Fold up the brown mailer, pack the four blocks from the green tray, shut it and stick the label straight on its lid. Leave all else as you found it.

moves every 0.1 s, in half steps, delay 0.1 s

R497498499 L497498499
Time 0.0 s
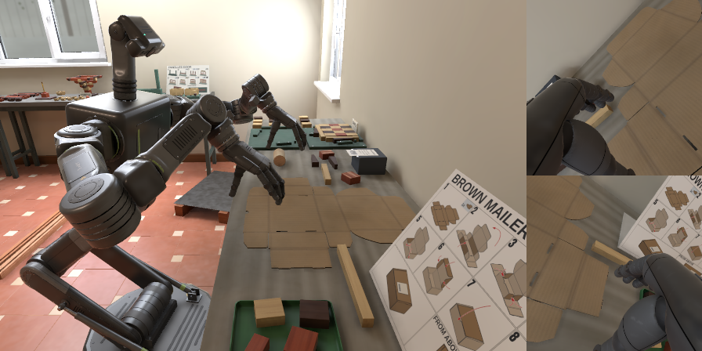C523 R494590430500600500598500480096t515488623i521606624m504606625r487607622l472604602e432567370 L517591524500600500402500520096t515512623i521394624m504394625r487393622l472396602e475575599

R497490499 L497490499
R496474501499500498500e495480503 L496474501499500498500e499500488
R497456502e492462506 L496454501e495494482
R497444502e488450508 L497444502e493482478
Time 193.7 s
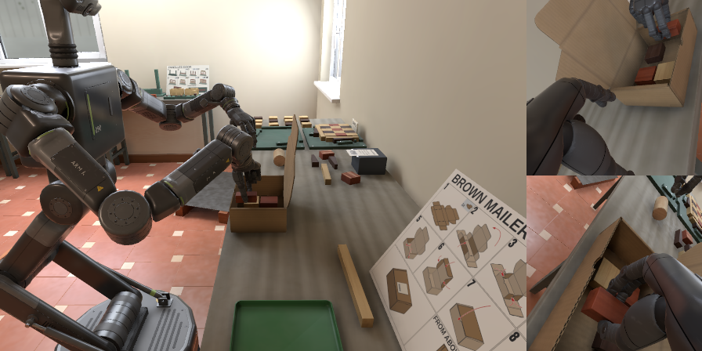C523 R485613472513599499504501600024t515527624i523566625m506566625r490543556l478541551e428587398 L480595545513598483440521578096t515512623i524395625m506394625r490460566l478461560e397582605

R499546498
R499540498
R499530498
R498522497
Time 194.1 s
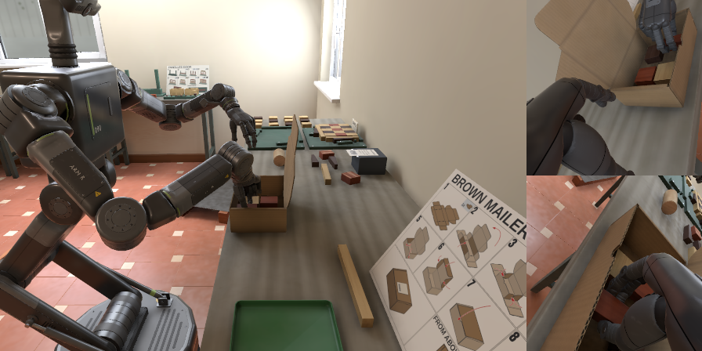C523 R485623472514599499504500600024t515527624i523566625m506566625r490543556l478541551e425591399 L479594545513598483441521578096t515512623i524395625m506394625r490460566l478461560e397582605

R496520498
R499516498
R499506498
hold
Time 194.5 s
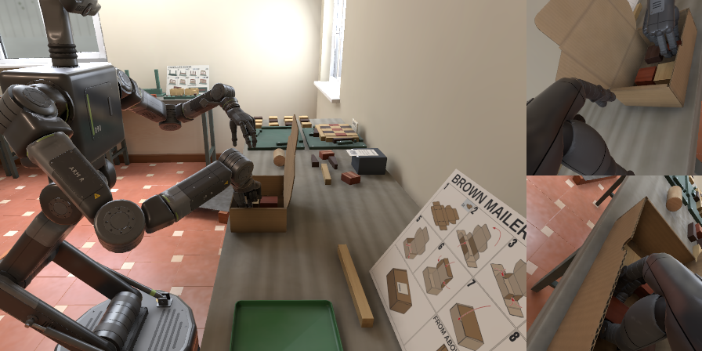C523 R485627472514599499504500600024t515527624i523566625m506566625r490543556l478541551e423593399 L479594545513598483440521578096t515512623i524395625m506394625r490460566l478461560e397582605

hold
hold
hold
hold
R498498497
hold
R498498497
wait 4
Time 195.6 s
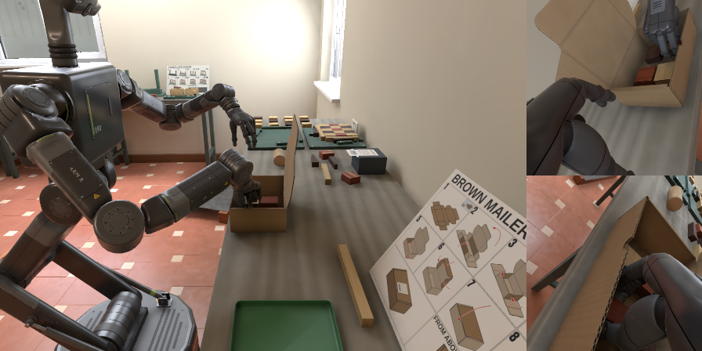C523 R485627472514599499504500600024t515527624i523566625m506566625r490543556l478541551e423593399 L479594545513598483441521578096t515512623i524395625m506394625r490460566l478461560e397582605

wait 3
R499496498
hold
hold
Rt501524492i499487496m500489496 L501492494502498499500t500497501i500501500m500501500
Rt500512497i500494498m500495498 L516468470505482497500t500489502i500507501m500506500
Rt501500500i499500500m499500500 L531442443508468494500t500484501i500511500m500512500
Rt501499500i499501500m500501500 L541428426510460493500i500507499m500512500
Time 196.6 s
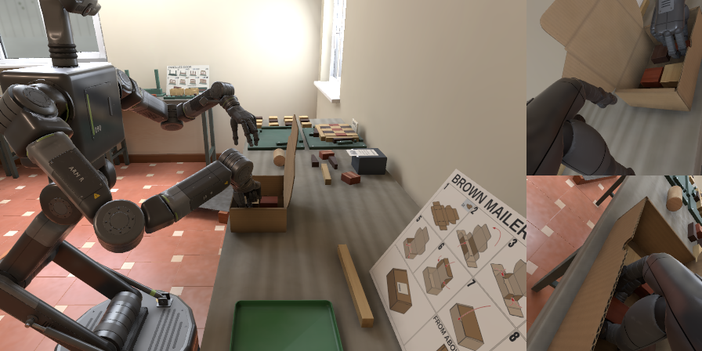C523 R485627472514599499504500600025t515526624i524566625m506567625r490543556l478541551e423593399 L482591542515598487435520573090t515505625i523403627m506398625r490460566l478461560e399582604

R498496497t500499500i500502500m500501500 L545424424510456493500t500491499i500504498m500512500
R499476498t500499500i500502500m500502500 L543424425509456492500t500490500i500506499m500512500
R499452498t500497500i500503500m500503500 L541426429509456492500t500486500i500512500m500512500
R499438498t500493500i500507500m500508500r500499502l501498502 L540426427509456492500t500486500i500512500m500512500
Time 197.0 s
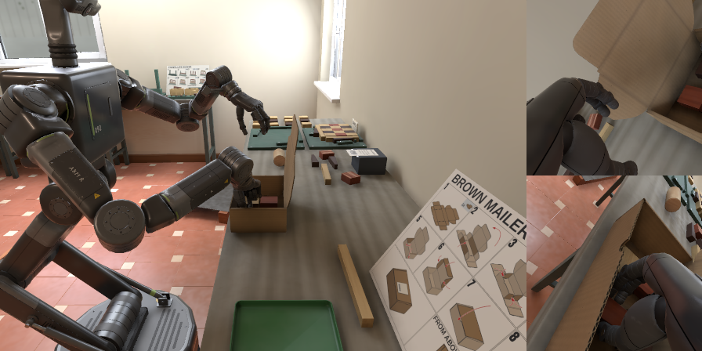C523 R485624472514599499504500600030t515524625i523569625m506569625r490543556l478541551e424592398 L492576527522598499416519551063t515491624i523411625m506414625r490460566l478461560e419579592

R496436498t500494500i500507500m500506500r500498506l500498505 L543426427510456490500t500489500i500512500m500512500
R498428497r500498504l500499504 L544426426512458492500t500497500i500511500m500510500
R496422491503498498500t500499500r500497504l500499503 L544426426512458492500t500498500i500502500m500501500r500500499
R492434467510498493500r500498504l500500502 L546432425509460492500t500501500i500501500m500501500
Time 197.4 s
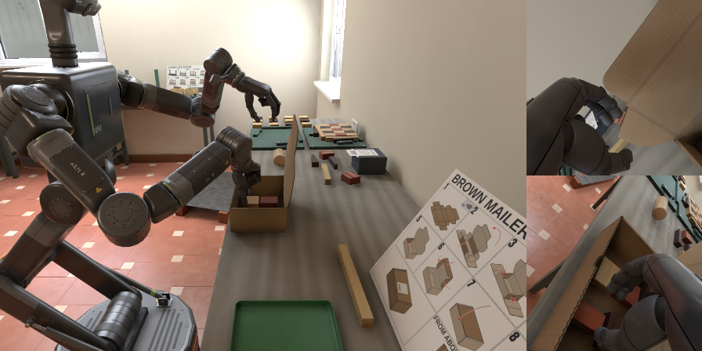C523 R485610471514599499504500600043t515518624i523576626m506575625r490541561l478540555e427588398 L502561513525596514405521525037t515479624i523427625m506428625r490460566l478461560e440570572

R487454439517496489500 L553442425507464493500i500501500m500501500e548422397
R483478422520496484500l501500502 L564468427507476495500t501494499i500506499m500506499r500500499l501500499e533418424
R484494419522496483500r500500502l501499502 L570492436505488497500t500498500i500502500m500502500r500500501l501500500e519432446
R490500449514498488500r500501501l501500502 L548504465t500497500i500501500m500501500
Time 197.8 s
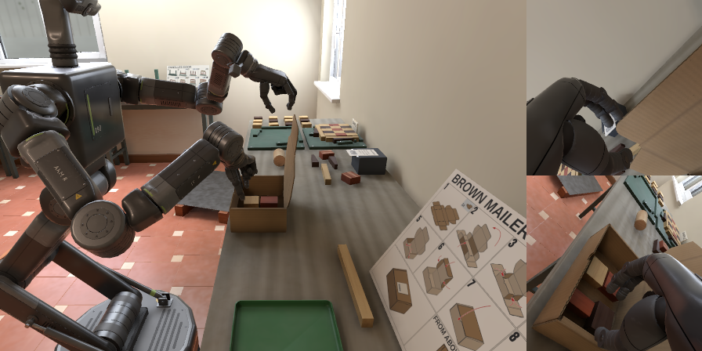C523 R483602461522597510502490599043t515518624i523576626m506575625r490539564l478539557e421587387 L512552500524594524403524505035t515479624i523428625m506429625r490460565l479461559e451553551

R496498483r500501501 Lt500492498i500504499m500504499r500499498l500500499
Rr500501501l500500501 L502502506t500499500i500501500m500501500r500499500l499500500
Rl500500501 Lt500502500m500499500l500500501
Lt500505501m500497501r500500501l500500501
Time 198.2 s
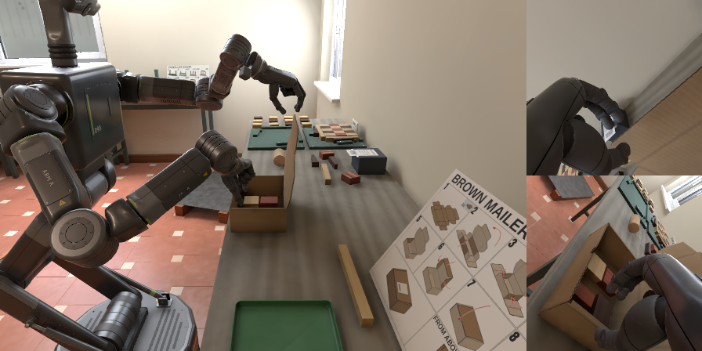C523 R483602454526595516500483599043t515518624i523576626m506575625r490540566l479539559e415588382 L519552495524594526403524504025t515472623i523432625m506433624r490459565l479461559e452549547

hold
hold
R497500502 L498498501
R498500504500498500500
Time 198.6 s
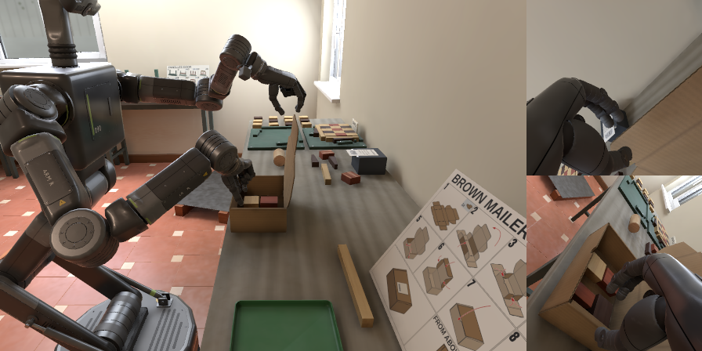C523 R483602454526595516500483599043t515518624i523576626m506575625r490540566l479539560e415588382 L519552495525594525403524504032t515477624i523430625m506430625r490459566l478461560e452549547

hold
hold
hold
R498524501t500505500i500495500m501495500 L505516507t500498500m500501500
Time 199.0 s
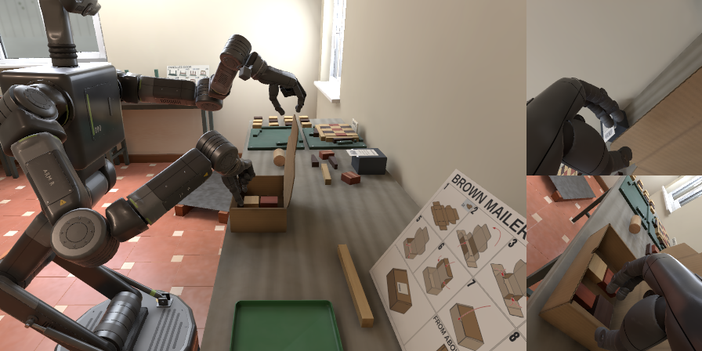C523 R482602455526595516499483599043t515518624i523576626m506575625r490540566l479539560e415588382 L519552495525594525403524504032t515477624i523430625m506430625r490459566l478461560e452549547

R498550501 L511534512t500493499i500503500m500504499r500500499l500500499
R499564503t500505500i500495500m500495500 L514544517t500498500i500501500m500501500r500501500l501500500
R499556503t500501500i500499500m499500500 L513540515t500493499i500503499m500503499r500500499l501500499
R497534502t500507498i500496499m500497499r500500499l500500499 L507526510t500502500i501500500m500499500r500500501l501500500
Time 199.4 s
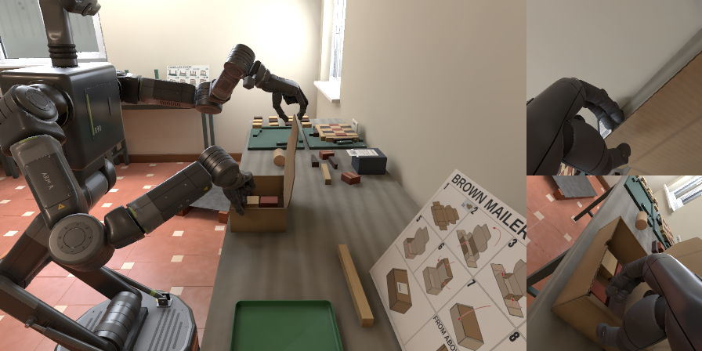C523 R483612455526595516499483599033t515523625i523571626m506570625r490540566l479539560e413591382 L521559497525594525403524504026t515473624i523432625m506432625r490460565l479461559e451552549

R498512501t500502500i500498500m500498500r499500500l501500500
Rt500505499i500497499m500497499r500500499l500500499 Lt500504501i500499501l500500501
Rt501513497i500493498m500494498r500500497l500500498
Rt500501500i500499500m500499500r501500500l500500501
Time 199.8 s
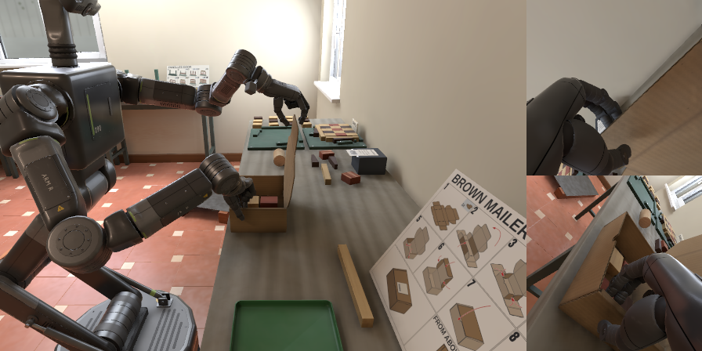C523 R483616455526595516499483599025t515527624i523567625m506568624r490540566l479539559e411592383 L522562498525594525403524504028t515474624i524432625m506431625r490460566l479461560e450554550

Rt500505499i500497500m500497500r500500499l500500499
Rt499492502i500504502m500504502r500500502l500500501
R498496504i500503501m500503501l500500501 L498496504
hold
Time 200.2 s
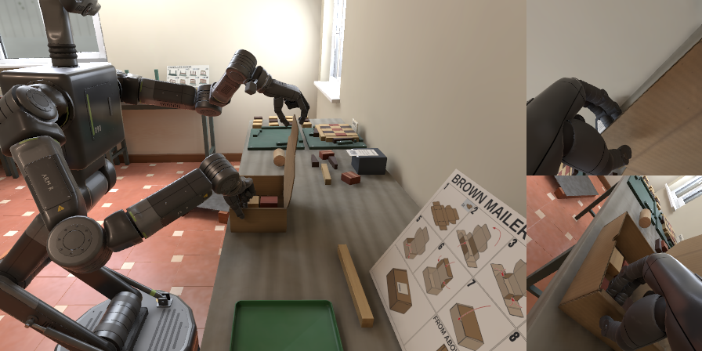C523 R483616455526595516499483599022t515530624i523566625m506567625r490540565l478539559e411592383 L522562498525594525403524504028t515475624i524432626m506431625r490460566l479461560e450554550

L498496504
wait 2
Rt500503500i500496500m500497500 Lt500497500i500504500m500502501
Rt500505500i500494500m500495500 Lt500495500i500506500m500504501
Ri500494500m500495500 L499498503t500495500i500506500m500505500
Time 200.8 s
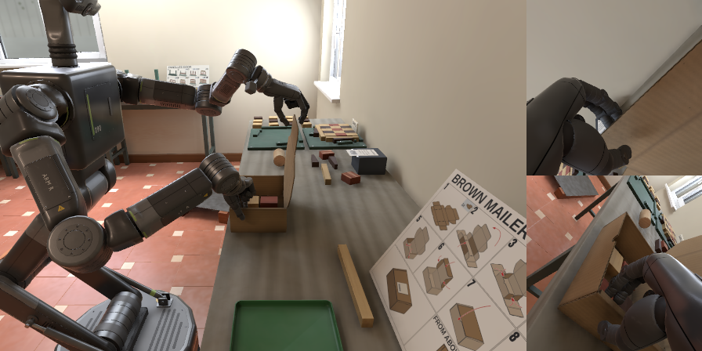C523 R483615455526595516499483599027t515526624i523568626m506568625r490540566l478539560e411592383 L522561498525594525403524504027t515474624i524432626m506432625r490460566l479461560e450554550

Rt500504500i500494500m500495500 Lt500495500i500506500m500506500
Rt500504500i500494500m500495500 Lt500496500i500506500m500506500
Rt500504500i500494500m500495500 Lt500496500i500506500m500505500
Rt500504500i500494500m500495500 Lt500496500i500507500m500506500
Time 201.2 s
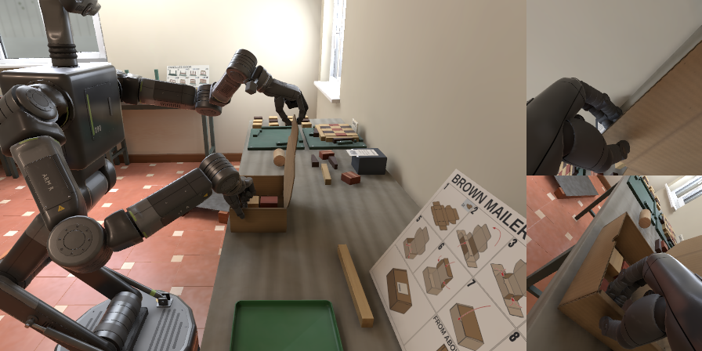C523 R483615455526595516499483599015t515531624i523561626m506562625r490540566l478539560e411592383 L522562498525594525403524504015t515469624i524439626m506438626r490460566l479461560e450554550

Rt500504500i500497500m500495500 Lt500496500i500507500m500506500
Rt500504500i500499499m500495500 Lt500495500m500506500
Rt501505498i499494498m500498498 Lt499495500i500504499m500506499
Rt502516494i498489496m499493496r500500498l501500498 Lt500495498i499506498m500503498l500500499
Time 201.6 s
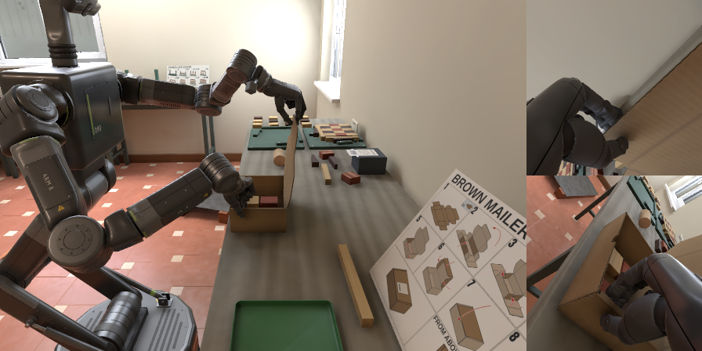C523 R483615455526595516499483599007t515535625i524557626m506557626r490540566l478539560e411592383 L522561498525594525403524504003t515464625i524447626m506446626r490460566l479461560e450554550

Rt503525489i497484494m499489493r500500497 Lt501484494i497510496m499506496r500500497l500500498
Rt503527488i496484493m499487493l501500497 Lt503475488i496513494m499510493l500500497
Ri496484493r500500497l501500497 Lt504472487i496514494m499511494r500500497l501500497
Rr500500497 Li496514494m499512494r500500497
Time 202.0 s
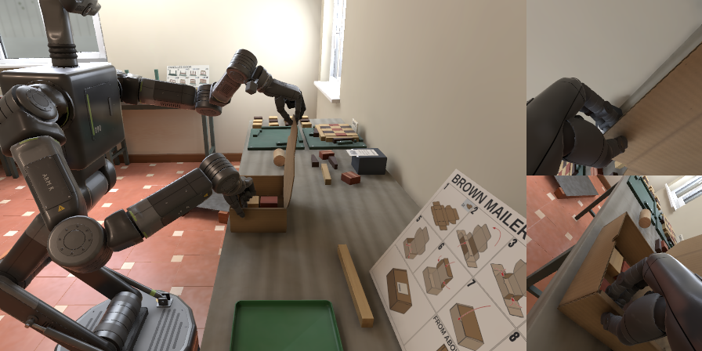C523 R483615455526595516499483599004t515537624i524555626m506556625r490540564l479539558e411592383 L522562498524594525403524504000t515462624i524450625m506448625r490460564l479461558e450554550

Rr500500497l500500498 Ll501499498
Rr500500497l500500498 L498496501r500500497l500500498
Ll500500498
Rr500501497l500501498 Lr499500497l500500498
L499496503499500498500
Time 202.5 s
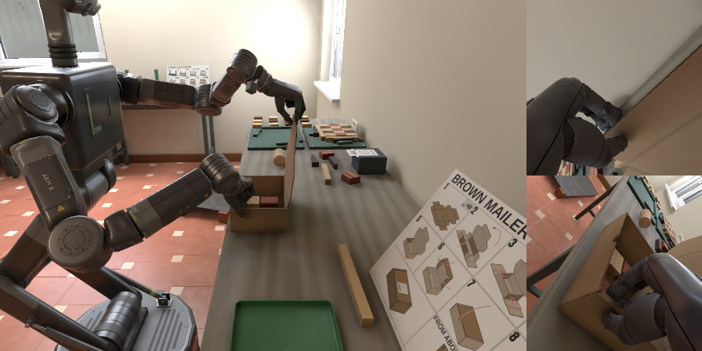C523 R483615455526595516499483599004t515537624i523555626m506556625r491540559l479539553e411592383 L522562498524594525403524504000t516462624i526450625m506448625r490460560l479460554e451554550

Lr500499497l500499498
Rr499501499l500501499 L499496503
L498496501499500496500
L491498501499500484500i494514494m499511494r499499499l500499499
Rr500501499l500501499 L483502504499500470500
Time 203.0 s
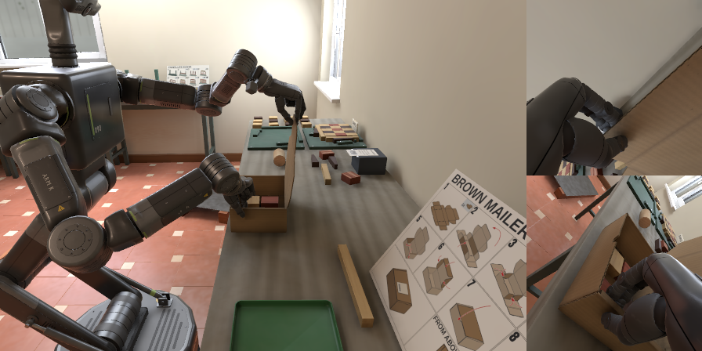C523 R483615455526595516499483599004t515537624i523556626m506556625r490541557l478541552e411592383 L522561498526593525404526504000t516462624i526451625m506448625r490459557l479459552e450554550

L479504505497500461500
L477508506499500460500i492514493r500498499e484534540
L476514504499500460500
L477520506499500460500
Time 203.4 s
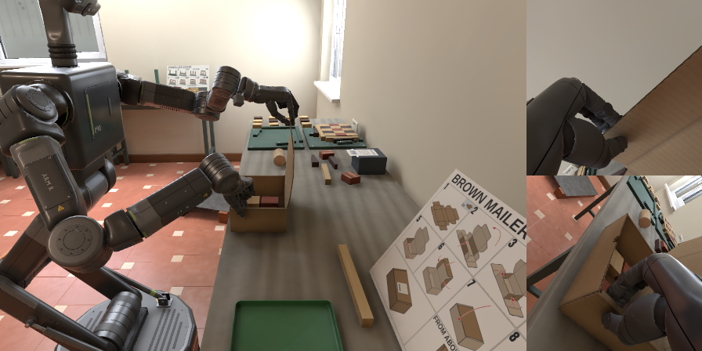C523 R483615455526595516499483599004t515537624i523556626m506556625r490542556l478542551e411592383 L519562498550583524414551503000t514462624i524450625m504448625r490457556l478459551e448561556

L477526506497500461500
L478532507499500460500
L486540507499500460500t506474488m501513492
L496546508499500462500
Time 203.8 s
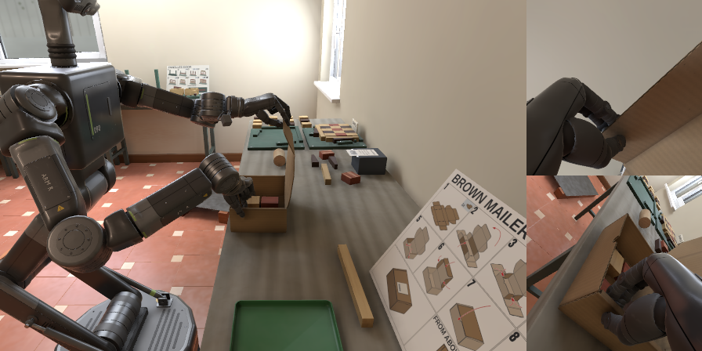C523 R483615455526595516499483599004t515537624i523556626m506556625r490542556l478542551e411592383 L515564498572565523433574503000t514460623i522449626m504447625r490457556l478459551e444569562

L506552505499500462500e479536512
L513554505499500462500
L521556505499500467500
L527556504499498474500
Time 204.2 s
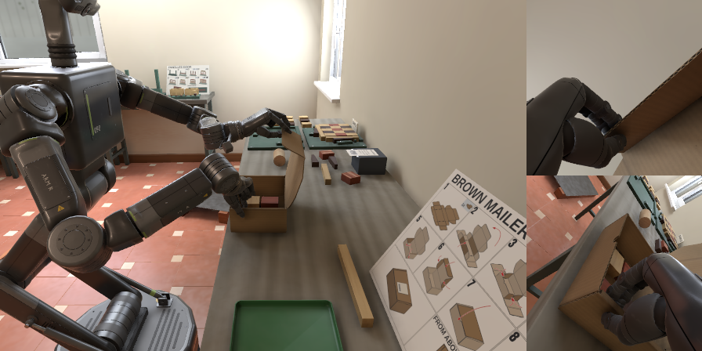C523 R483615455526595516499483599004t515537624i523556626m506556625r490542556l478542551e411592383 L517571498588543522456590502000t515460623i522448626m504448624r490457556l478459551e440576564

L531558503500498478500t504475488i497518492m501511494
L527554504499500481500
L495524506
L460490508t503474488m501510495e495500518
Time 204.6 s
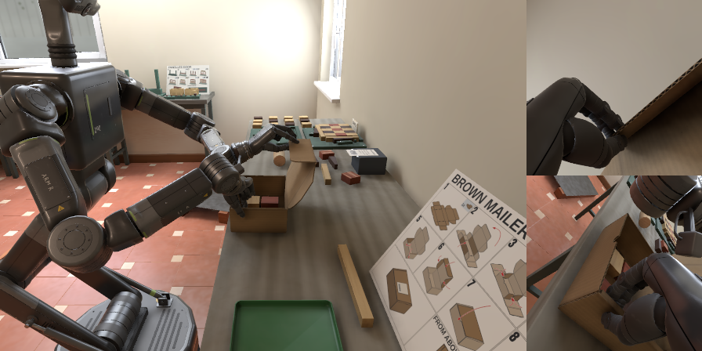C523 R483615455526595516499483599004t515537624i523556626m506556625r490542556l478542551e411592383 L523580498594528521471596502000t516461624i521447626m505448624r490457556l478459551e437582560

L441470509e495494525
L438468508501498504500e494496523
L435474508500498507500t502474488m498509496e492502520
L431480508500498507500e491506518
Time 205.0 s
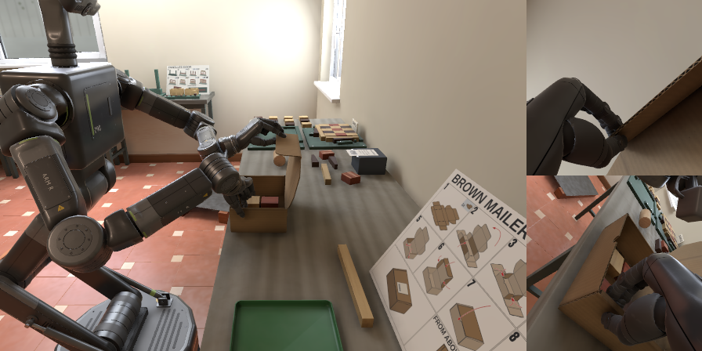C523 R483615455526595516499483599004t515537624i523556626m506556625r490542556l478542551e411592383 L511574498594528521471596501000t516461624i521449626m508449624r490457556l478459551e436581564

L431484508500498507500e489508515
L434488509502498506500e491508511
L456492506
hold
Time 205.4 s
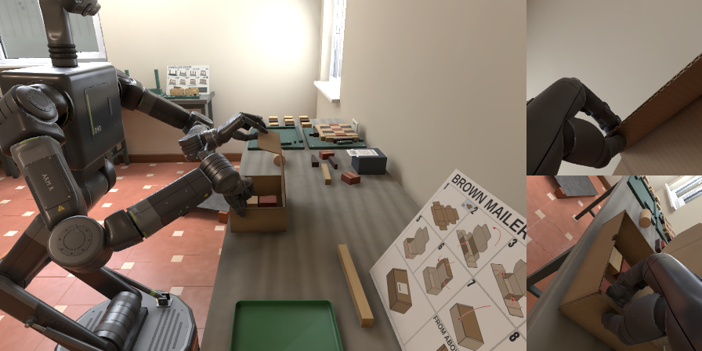C523 R483615455526595516499483599004t514537624i523555626m506556625r490542556l478542551e411592383 L497571499592532522467594502000t515461624i520449626m507449624r490457556l478459551e434583568

hold
hold
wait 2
L497500499
hold
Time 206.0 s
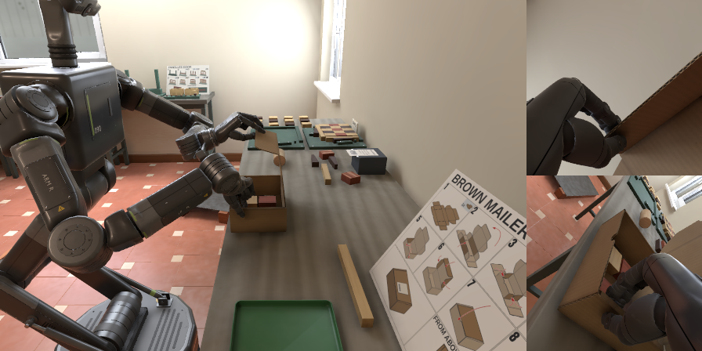C523 R483615455526595516499483599004t514537624i523555626m506556625r490542556l478542551e411593383 L497571499592532522466594502000t514461624i520449626m507449624r490457556l478459551e434583568

hold
hold
Rt501513495i499492497m500494497 Lt501486495i500510496m499505498
Rt500501500i500499500m500499500 Lt501500500i500501500m500501500
Rt500499500i500501500m500501500 Lt500501500i499499500m500499500
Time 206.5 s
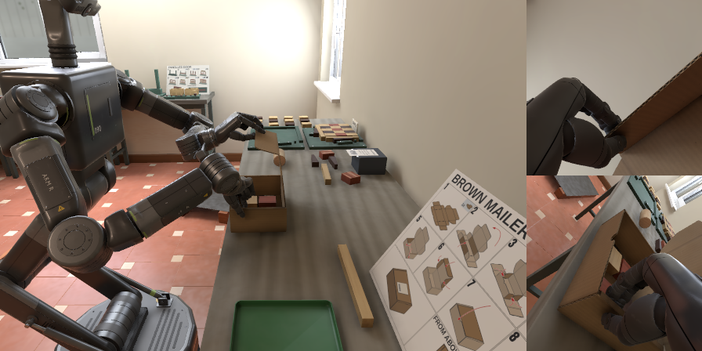C523 R483615455526595516499483599005t514536624i524555626m506556625r490542556l478542551e411593383 L497571499592532522466594502000t514462624i521449626m507449624r490457556l478459551e434583568

Rt500499500i499502500m500502500 Lt500501500i499499500m500498500
Rt500499500i499502500m500502500 Lt500501500i499495501m500498500
Rt500498500i500503500m500503500 Lt500502499i499496500m500497500
Rt500492500i500510500m500508500r500500503l501498502 Lt501508500i500486499m500491500r500502504l500501502
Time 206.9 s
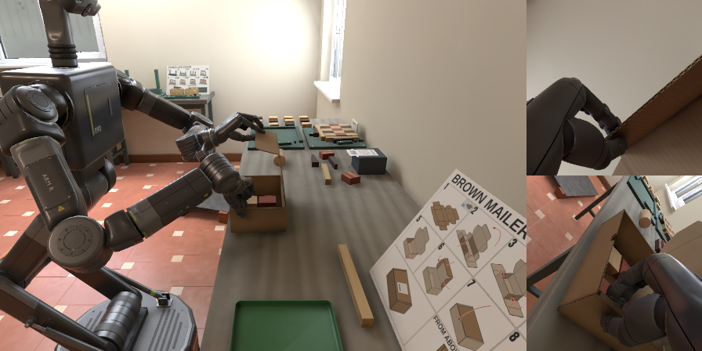C523 R483615455526595516499483599010t514534624i523558626m506559625r490542556l478542551e411593383 L497571499592532522466594502003t514464624i520447626m507446625r490457556l478459551e434583568

Rt501487500i501514499m500513500r500499504l501498503 Lt501513500i502480498m500485500l501502505
Rt501490500r500497505l500498505 Lt501514501i503481498m500484501r500502507l500501504
Rr500499505l500499504 Lt500508500i502489499
Ri500502500r500500504 Lt500503500i502497500r500500504l500500502
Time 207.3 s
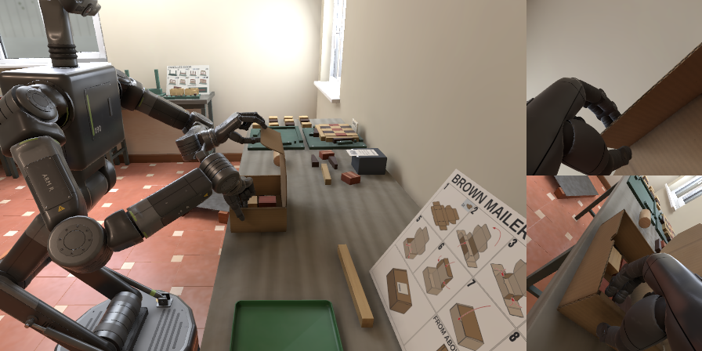C523 R483615455526595516499483599034t515522624i524571625m506571625r490540561l478539555e411593383 L497571499592533522466594502033t515478624i522428625m507430625r490459562l478460555e434583568

Rr500501503l501500502 Lr500500502
Rr500500502 Li501501501r500500502
Rr500500502l500500502 Ll500500502
Rl500500502 Lr500500502
hold
L487492502498500501500l501500501
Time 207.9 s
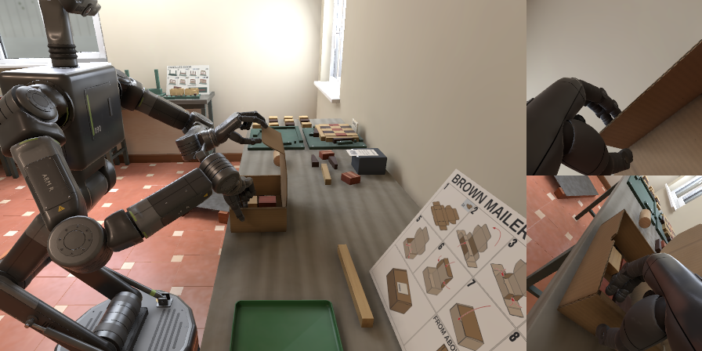C523 R483615455526595516499483599036t515521624i524572625m506572625r490541565l479539559e411593383 L497571499592532522466594502036t515479624i523427626m507428625r490459565l478460558e434583568

L468480503499500503500
R498482501 L455470504501500504500
R497456499502498499500 L452468504501500504500
R500440493503492493500 L464482518506512508500e479504536
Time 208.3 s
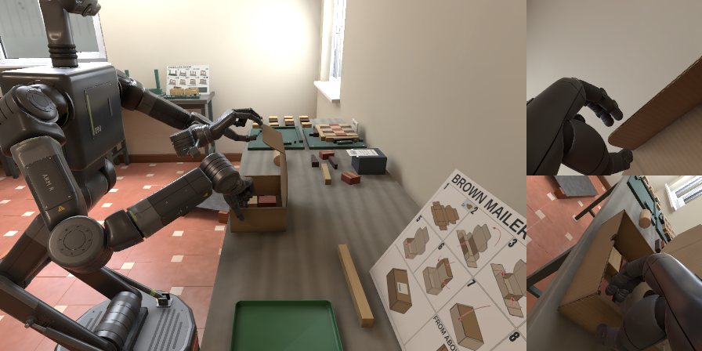C523 R483614455526595516499483599036t515521624i524572625m506572625r490541566l479539560e412592383 L491568499591534522464593502036t515479624i523428626m507428626r490459566l479460559e434583568

R503446479505482482500 L486506543518536512500e452478610
R504458471508474476500 L501524565527552515500
R504470466510470472500 L503530573530560519500
R506478462510470472500 L505532572529562521500
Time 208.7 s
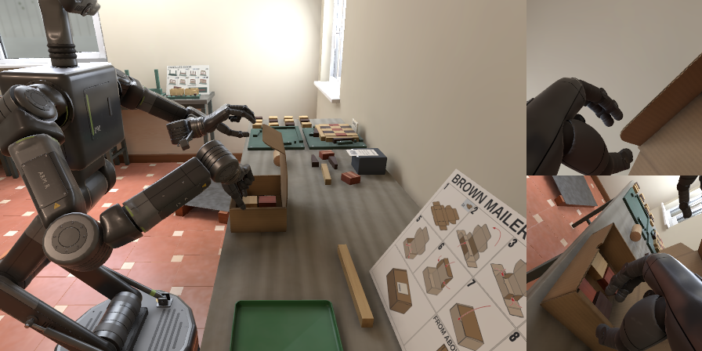C523 R484604451534591523486481597036t515521624i524572625m506572625r490541566l479539560e412589380 L487568506591540507459589520036t515479624i523428626m507428626r490459566l479460559e425579586

R505484461510470472500 L506532569529560521500
R507484461510468472500 L508530562529560514500
R512484465510468472500 L512528557529562507500
R514486474508474476500 L513524544526554502500
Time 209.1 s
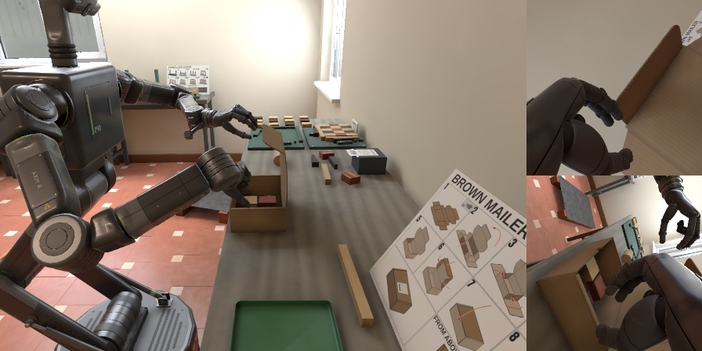C523 R485600444544581538461479590036t515521624i524572625m506572625r490541566l479539560e410588378 L488575518582553480465576554036t515479624i523428626m507428626r490459566l479460559e405559612

R511492485505482482500 L509520528519536496500
R508496490504488488500 L508514512513522494500
R507496493503490491500 L506510508510516493500
R505494494503492493500 L507506510509516492500
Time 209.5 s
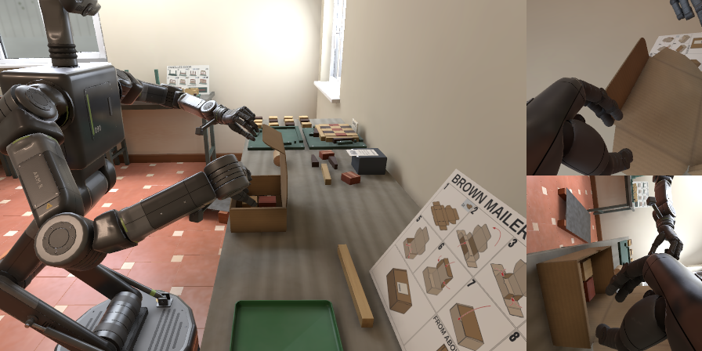C523 R488598441549572549446481582036t515521624i524572625m506572625r490541566l479539560e411588378 L490580524575556465484567572036t515479624i523428626m507428626r490459566l479460559e397562614

R505494494503492493500 L508506512507516493500
R507494493502490492500 L507506510506516491500
R515494490504484485500 L512510511513526484500
R524492486507476478500 L519516514519542475500
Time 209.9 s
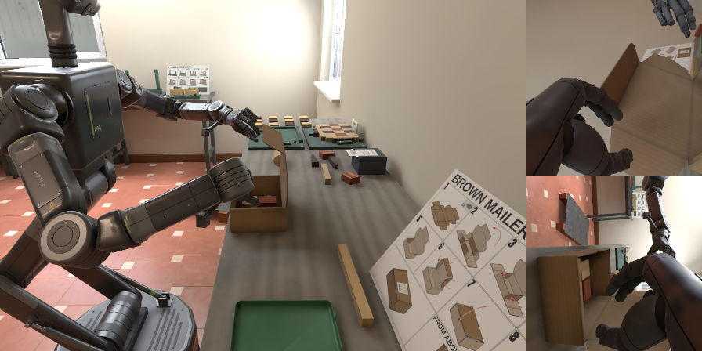C523 R490597440549569554439483578036t515521624i524572625m506572625r490541566l479539560e413587379 L492581526574554459497563577036t515479624i523428626m507428626r490459566l479460559e395575610

R530490484510470472500 L523520516522552468500
R535490484510470472500 L525520515522556465500
R533490485510470472500 L525520515525556466500
R533490485509470470500 L525518515525556466500
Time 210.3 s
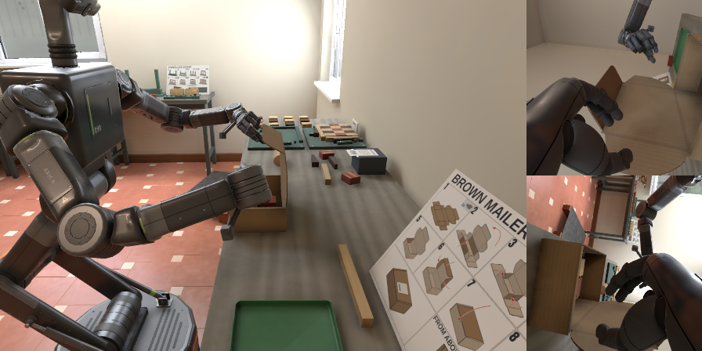C523 R496595437549556567423491563036t515521624i524572625m506572625r490541566l479539560e420585384 L496585529568546443535548580036t515479624i523428626m507428626r490459566l479460559e403584600

R524492489505478479500 L523518516525554466500
L525520515527554465500
R499496498501498497500 L525520515528554466500
L523518513526554468500
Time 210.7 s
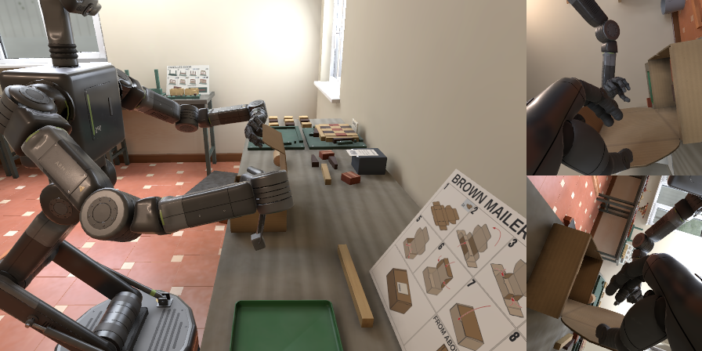C523 R501593435545546577414499550036t515521624i524572625m506572625r490541566l479539560e428580388 L501590531553542427573521565036t515479624i523428626m507428626r490459566l479460559e421579591

L517512510519540478500
L505504504510518490500
hold
hold
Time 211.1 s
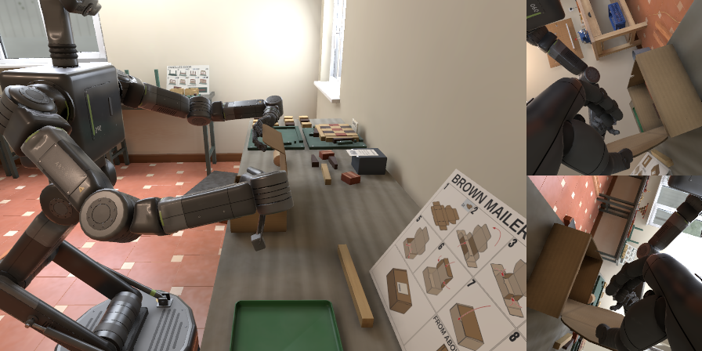C523 R501593435545545577414500550036t515521624i524572625m506572625r490541566l479539560e427580388 L505593533538545419590500543036t515479624i523428626m507428626r490459566l479460559e434570582

hold
hold
hold
R499498498
hold
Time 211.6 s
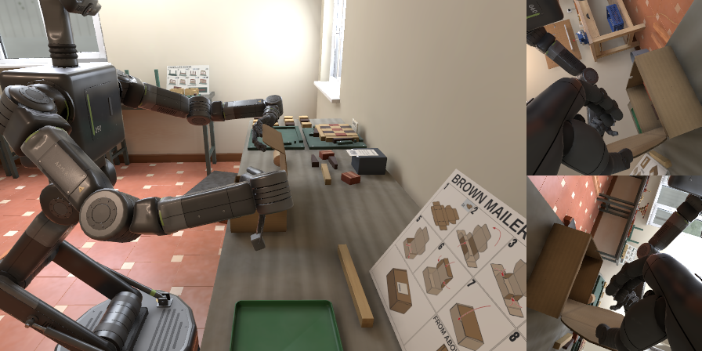C523 R501593435545545577414500550036t515521624i524572625m506572625r490541566l479539560e427580388 L504593533539546420590500543036t515479624i523428626m507428626r490459566l479460559e434570582

R497498499
L498498501
hold
hold
R519498499500498500500 L520498501499496498500
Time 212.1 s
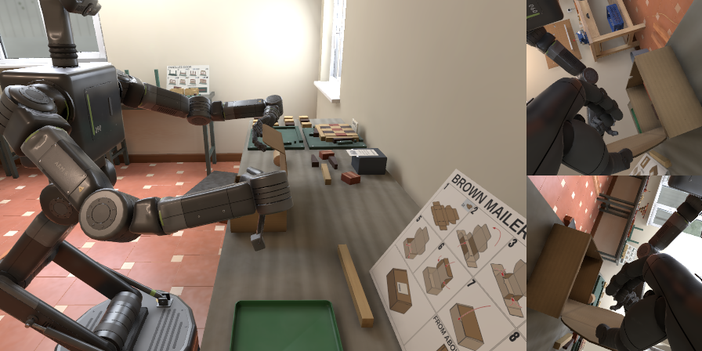C523 R501593435545545577414500550036t515521624i524572625m506572625r490541566l479539560e427580388 L505593533539546420590500543036t515479624i523428626m507428626r490459566l479460559e434570582

R540498499500496500500 L539498497499492498500
R553498503500494500500 L534498479
R547498509500494500500 L518498459500496500500
R527496525 L503498447
